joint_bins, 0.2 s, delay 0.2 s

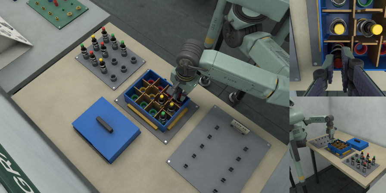R joints -56 102 69 131 67 98 -71, 553 -69 97, 0 0 -100, -13 -99 0, 11. Torso joints 583. Base. Camera 973 79 890, -38 -29 -88, -57 82 -2

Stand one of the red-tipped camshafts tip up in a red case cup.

128 128 128 128 128 128 128 47 128 128 128 128
